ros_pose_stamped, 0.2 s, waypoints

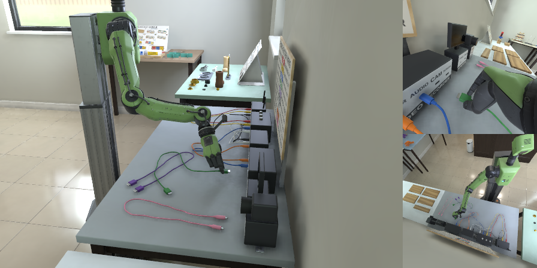R 458 -611 46, 34 -13 -93, -18 -98 6, 6, tips 15 32 124, 15 61 125, 7 45 62, -10 43 55. Base. Camera 264 -1652 663, 10 91 -41, 99 -11 0
pose: {position: {x: 0.4576, y: -0.6114, z: 0.0455}, orientation: {x: 0.979, y: -0.085, z: 0.178, w: 0.049}}
gripper: {position: 0.0062}
thumb: {thumb_x: 0.0150, thumb_y: 0.0319, thumb_z: 0.1242}
index: {index_x: 0.0154, index_y: 0.0613, index_z: 0.1252}
middle: {middle_x: 0.0065, middle_y: 0.0447, middle_z: 0.0623}
ring: {ring_x: -0.0103, ring_y: 0.0430, ring_z: 0.0551}
base: {forward: 0.0000, left: 0.0000, turn_left: 0.000}

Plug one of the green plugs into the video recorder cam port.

pose: {position: {x: 0.4566, y: -0.6117, z: 0.0533}, orientation: {x: 0.979, y: -0.082, z: 0.177, w: 0.054}}
gripper: {position: 0.0000}
thumb: {thumb_x: 0.0171, thumb_y: 0.0485, thumb_z: 0.1191}
index: {index_x: 0.0178, index_y: 0.0456, index_z: 0.1199}
ring: {ring_x: -0.0103, ring_y: 0.0428, ring_z: 0.0548}
base: {forward: 0.0001, left: 0.0000, turn_left: 0.001}
